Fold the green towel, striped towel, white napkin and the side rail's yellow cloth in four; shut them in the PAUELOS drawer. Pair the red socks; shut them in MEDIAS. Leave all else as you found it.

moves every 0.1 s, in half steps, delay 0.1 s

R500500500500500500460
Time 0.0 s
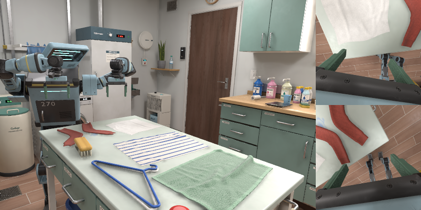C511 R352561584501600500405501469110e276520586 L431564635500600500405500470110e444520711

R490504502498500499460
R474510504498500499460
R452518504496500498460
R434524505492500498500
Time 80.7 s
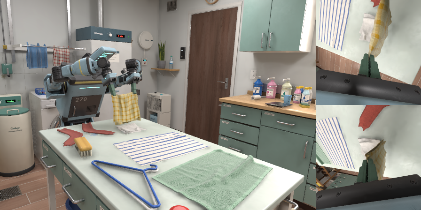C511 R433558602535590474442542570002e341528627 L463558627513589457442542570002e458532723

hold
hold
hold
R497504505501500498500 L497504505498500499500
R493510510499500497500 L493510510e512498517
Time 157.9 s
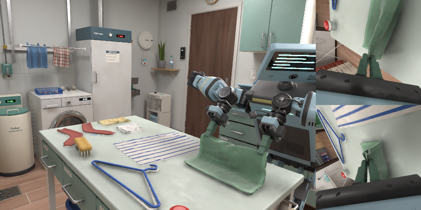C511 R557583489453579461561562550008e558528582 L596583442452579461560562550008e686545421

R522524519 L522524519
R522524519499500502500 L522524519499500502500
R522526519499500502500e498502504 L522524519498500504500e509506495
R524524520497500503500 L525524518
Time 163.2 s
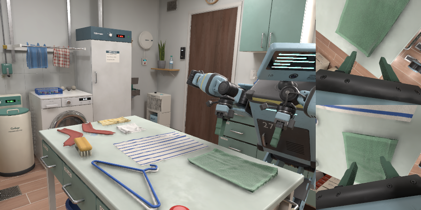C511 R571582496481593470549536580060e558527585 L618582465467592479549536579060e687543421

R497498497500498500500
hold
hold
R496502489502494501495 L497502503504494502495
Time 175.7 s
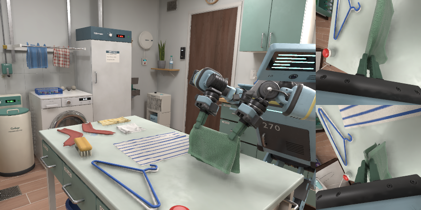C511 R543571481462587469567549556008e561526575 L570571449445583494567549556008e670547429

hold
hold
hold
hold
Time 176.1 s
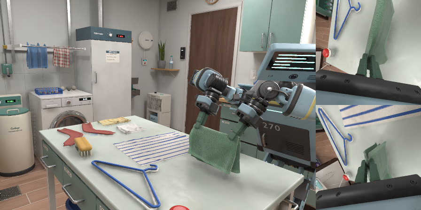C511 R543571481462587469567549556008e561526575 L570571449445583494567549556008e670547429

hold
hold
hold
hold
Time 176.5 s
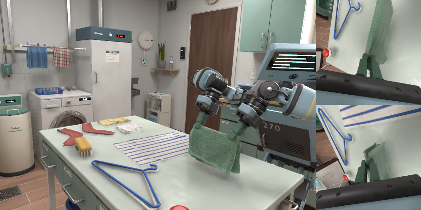C511 R543571481462587469567549556008e561526575 L570571449445583494567549556008e670547429

hold
hold
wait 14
R499506502497502503500 L500504500497500503500
R501512503493502506500 L502510501494500508500
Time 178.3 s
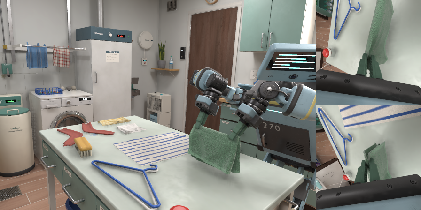C511 R543571481462587468566550556008e561526575 L570571449444583493567549556008e670547429

R504518506491502511500 L506518505491502511500
R507522508490500513500 L510522507490502513500
R512524512488500512500 L513524510489502515500
R514522513488500512500 L515524511490500513500e525510485
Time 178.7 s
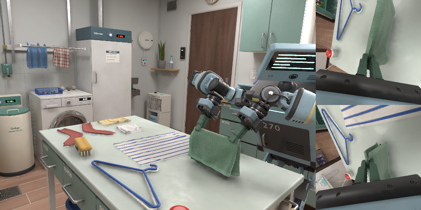C511 R544575482455581463562558552008e559528579 L571575450437577489562558552008e674551426

R516522514491500511500e497500516 L516522514491500509500
R517522516495502506500 L517520515493500506500
R518518517496502505500 L519518515496500505500
R520518518 L521518516
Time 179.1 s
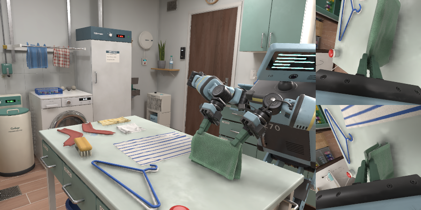C511 R548579486450576459559565548008e558528583 L575579453433572484559565549008e678552424

R522516519498500504500 L523518517497500501500
R522516519 L523516517497500503500
R522516519 L523514517
R522516519498500504500 L522514519497500503500
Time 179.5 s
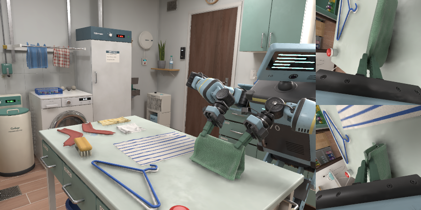C511 R553583490449575458558566548008e557530585 L580583457431571483557567548008e680555423

R520514518 L522516519
R522516519497500503500 L523516517
R520516518 L521516516499500502500
R520518518 L521518516
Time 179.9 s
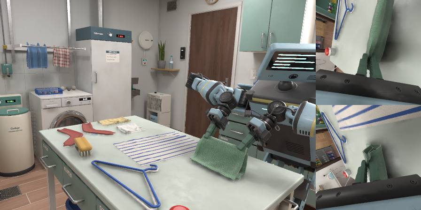C511 R557586493448573456557568547008e557531586 L584586461431570483557568547008e681556422

R520518518 L523520517
R520518518e501498503 L523518517
R520518518 L521518516
R522520519 L521520516
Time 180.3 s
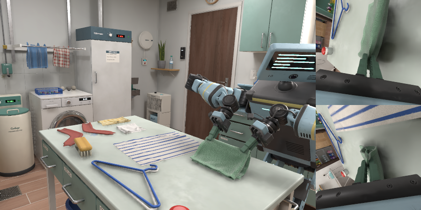C511 R562591497448573456556568546008e556532587 L589590465430570483556568547008e682559422

R522520519 L521518516e503504499
R520518518 L521518516e503504499
R520518518 L523518517e502510501
R522518519 L522518519e499512502
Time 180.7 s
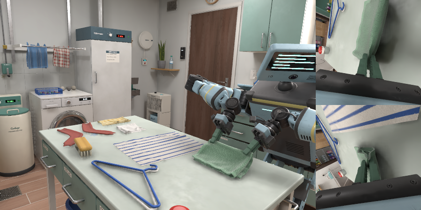C511 R567595501448573456556568546008e556533587 L594595469431570483557568547008e683561421

R522518519 L522518519e500510500
R520518518 L523518517e499508502
R522516519 L523516517
R522516519 L523516517499500502500
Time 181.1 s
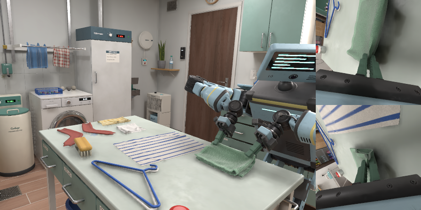C511 R571598505448573456557568546008e556535587 L598598473431570483557568547008e683563421

R522516519 L522516519
R522516519 L523516517
R517512516 L518514513
R512508512 L513508510
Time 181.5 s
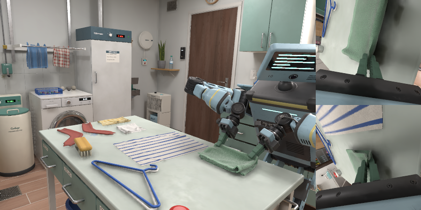C511 R577602509448573456557568546008e555537585 L604602477430570483556568547008e683566422

R506504507 L506504505
L504502502
hold
hold
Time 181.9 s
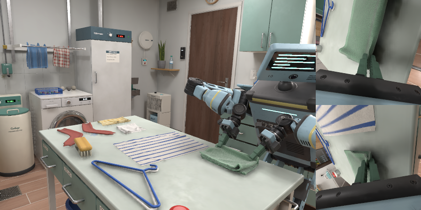C511 R578603510448573456557568546008e555538585 L605603478430570483556568547008e683567422

R496496498502500501526 L497496497500500500526
R495494496 L495494496
R494494495 L495492496
R495494496 L495492496
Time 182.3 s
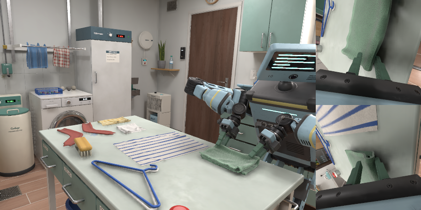C511 R577602510448573457556568547034e555537585 L604602477430570483556568547034e683566422

R498492499 L499494497
R504492502 L504494500
R505492503 L505492503
R506490505 L507490503
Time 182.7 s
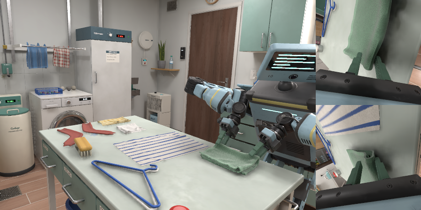C511 R577600510448573457556568547034e555536586 L604601477430570483556568547034e683565422

R509486509 L512486503
R513480510500500500506 L516482503500498500506
R515484511504500495500e505482504 L520484505503498495500
R516488509509502489500e504478506 L520486505504496486500
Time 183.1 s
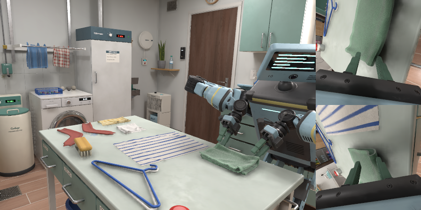C511 R580597512449574457557567548040e556533587 L608597478431571483557567548040e683563421

R514478509514502484500e509470509 L521476498508494477500
R510464507518500480510e510470516 L523464493509492471510
R504458500517500482500e509472515 L521460483504490471500
R501460494515500483500 L517462473502490472500
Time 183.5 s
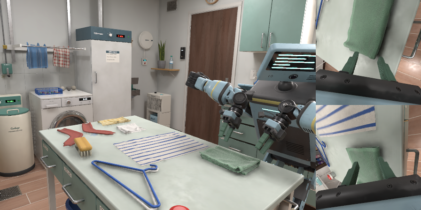C511 R582590513459585467565553554050e558527589 L612590477447583483565553554050e682555422

R497464488511500485500 L515462463500492476500
R494464484508500488500 L515464458498492479500e512460499
R492464483507500490500 L513464458498494481500
R490464482509500491500 L513464458499494484500
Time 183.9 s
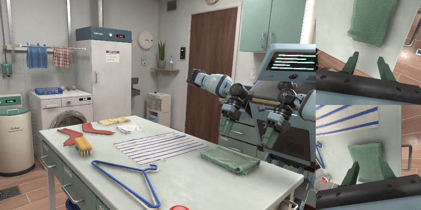C511 R581582510467591473570542558050e559525590 L616582468462590480570542558050e684547421

R489464482508500493500 L513464458499494484500
R489466482505500494500 L511466457498494486500
R491474485505500494500 L508472464498496490500e513476500
R494482489504500495500 L505480476499498493500e514478498
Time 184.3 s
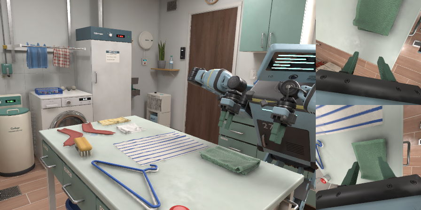C511 R579576507472593477572536560050e560523588 L618576460471593478572536560050e687544421

R496490494 L503490488e506486501
L502498496
hold
hold
hold
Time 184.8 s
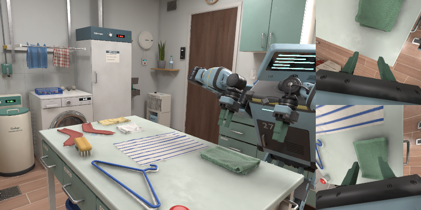C511 R578574506473594479572534560050e560522586 L618574458473594478572534560050e688541421

B500498500
B500495500
B500491500
R499500502 B499488500
B499485500
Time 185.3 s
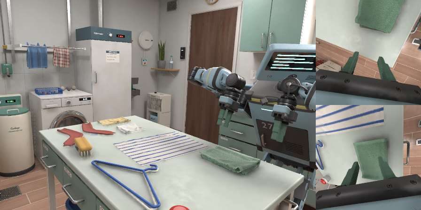C511 R577574507473594479572534560050e559522588 L617574459473594478572535560050e687541422

B499481500
B499478500
B499475500
B499473500
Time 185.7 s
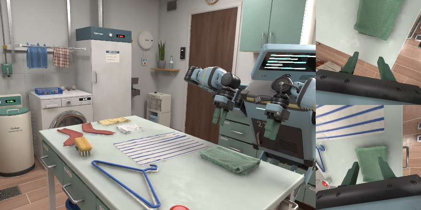C511 R572574515473594479572534560050e553522596 L612574467473594478572535560050e681541431

B499470500
B499468500
B499466500
B499465500
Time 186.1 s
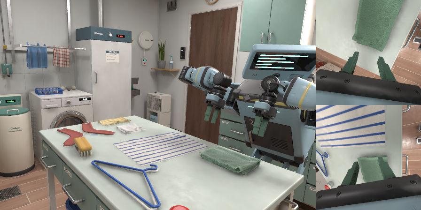C511 R564574525473594479572534560050e544522607 L604574477473594478572535560050e672541442

B498463500
B498462500
B498461500
B499461500
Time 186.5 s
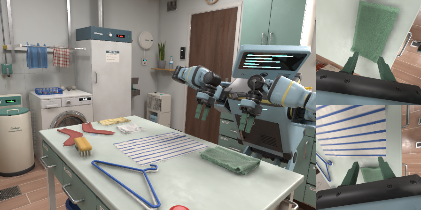C511 R554574538473594479572534560050e534522620 L594574490473594478572535560050e663541455

B499461500
B499461500
B498462500
B498463499
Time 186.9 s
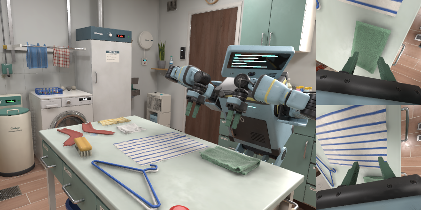C511 R543574552473594479572534560050e524522634 L583574504473594478572535560050e652541468

B498464499
B499465500
B499467501
B499470500
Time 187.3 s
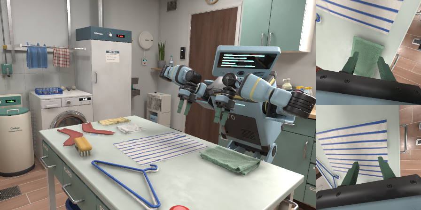C511 R534574564473594479572534560050e515522646 L574574516473594478572535560050e643541480

B499472500
B499474500
B499477500
B499480500
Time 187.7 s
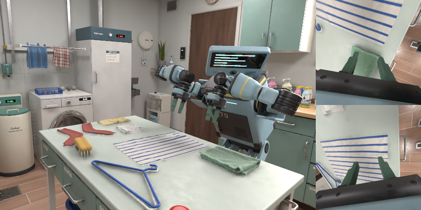C511 R527574574473594479572534560050e508522655 L567574526473594478572535560050e636541489

B499483500
L501500498 B500486500
B500490500
B500493500
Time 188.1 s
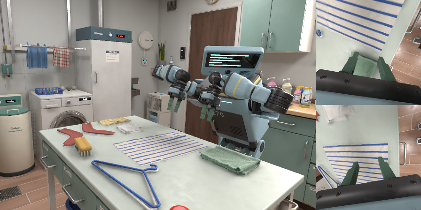C511 R522574579473594479572534560050e504522660 L562574531473594478572535560050e632541494

hold
hold
hold
R493506492501500498500 L491506491501500498500
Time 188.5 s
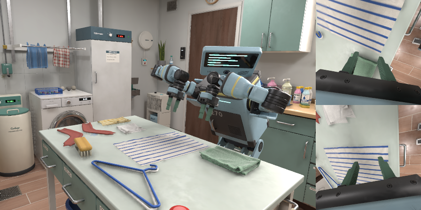C511 R521574580473594479572534560050e504522661 L561574532473594478572535560050e632541495

R483512485502502496500 L481512485502502496500
R472520479504502495500 L470520475504502495500
R467524472505502494500 L462524467505502494500
R464526468505502494500 L458526463506502492500
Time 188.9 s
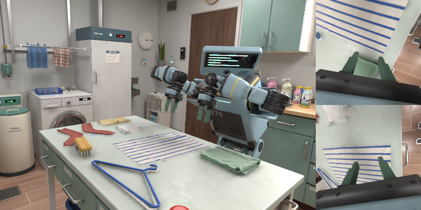C511 R517577577476595481574531560050e503525657 L557577528476595480574531560050e629544495

R464526468505502494500 L457526465505502494500
R466526469505502494500 L457528465505502494500
R466528469506504492500 L459528466506504492500
R463528470504504491500 L459528464506504492500
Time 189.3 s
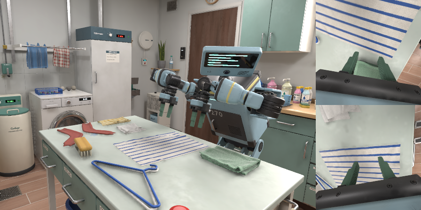C511 R511582570480597485576525560050e502529652 L549582521480597484576525560050e626547496

R463530470504504491500e503514469 L460530466506504492500
R465530471507504490500e506516463 L460530466507504490500e467510518
R468530470507504490500 L460530466509504491500e467506518
R468532470506502492500 L461534469508502493500
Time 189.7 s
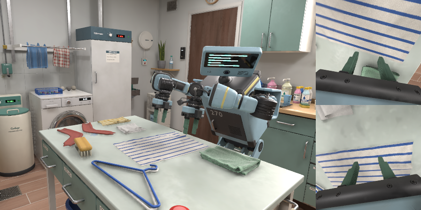C511 R503589564487599491579516559050e503533645 L540589513487599490580516558050e619549499

R465536471506502492500 L461536469506502492500
R465538471506502492500 L461536469504502491500
R467538472505502494500 L463536470504500491500
R472542474506502492500 L470542475506500492500
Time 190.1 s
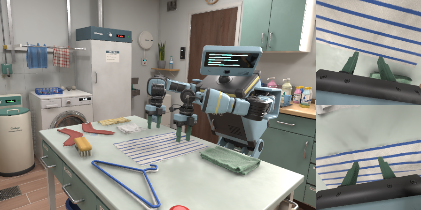C511 R494597557495600496581507558050e505540634 L530597506495600496581506558050e608553506

R477544478507502490500 L476544480506502492500
R486540487 L486542487505502494500
R495532497501500498500 L494532495
R500518500 L498516499
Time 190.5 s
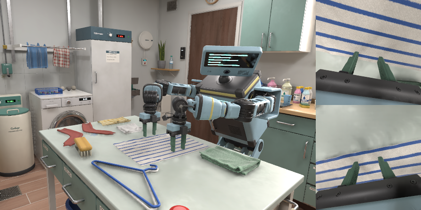C511 R490606553500600500582500557050e507547627 L526607502501600501582499557050e602557511

R502506501
hold
hold
hold
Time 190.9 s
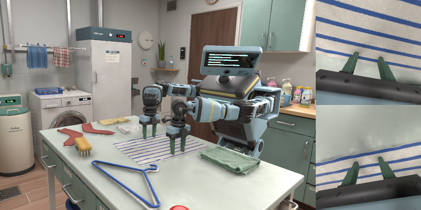C511 R490608553500600500582500557050e507547628 L526608502500600500582500557050e602557511

hold
hold
R500498500
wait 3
R502502501 L500502500
R502504501 L500504500
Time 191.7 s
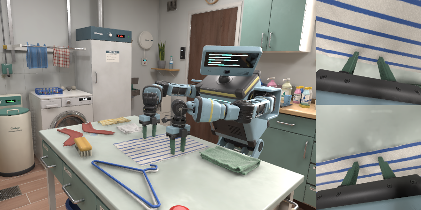C511 R491608553500600500582500557050e507547628 L526608502500600500582500557050e602557511

R500508500 L500508500
R498508499 L500508500
R500508500 L500506500
R500506500 L500506500
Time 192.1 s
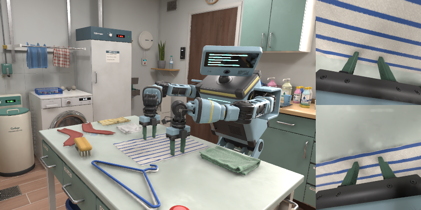C511 R490609553500600500582500557050e507548628 L526609502500600500582500557050e602558511

R500508500 L500506500
L500508500
R500508500500500500490 L500510500500500500490
R500508500500500500490 L500508500500500500490
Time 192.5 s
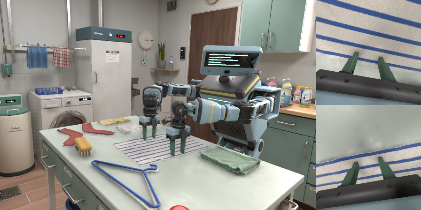C511 R491609553500600500582500557048e507548628 L526610502500600500582500557050e602558511

L500508500500500500490
hold
R500508500500500500492 L499508497498500499492
hold
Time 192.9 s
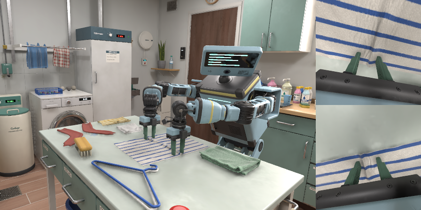C511 R491609553500600500582500557032e507548628 L526610502500600500582500557032e602558511

hold
hold
R498508499500500500492 L498508499500500500492
hold
hold
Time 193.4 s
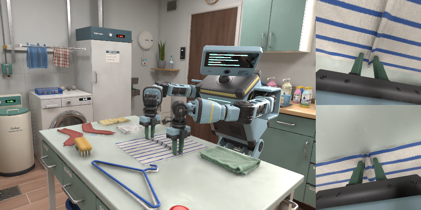C511 R491609553500600500582500557025e507548628 L526610502500600500582500557024e602558511

hold
R497508501500500500492 L498508499500500500492
hold
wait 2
R498508499502500501492 L499508497500500500492
